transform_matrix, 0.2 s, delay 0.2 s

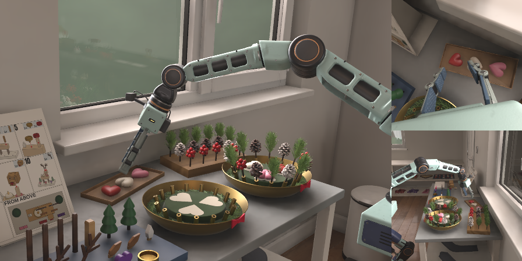R 725 320 101, 31 32 -89, 69 -72 -1, 66. Base. Camera -306 1209 596, 63 -72 -28, -74 -67 6
matrix: 0.649 0.693 0.314 0.725 0.616 -0.721 0.319 0.320 0.447 -0.014 -0.894 0.101; gripper: 0.066
base: 0.000 0.000 0.000

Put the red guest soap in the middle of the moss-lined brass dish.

matrix: 0.613 0.718 0.329 0.740 0.631 -0.696 0.343 0.340 0.476 -0.003 -0.880 0.070
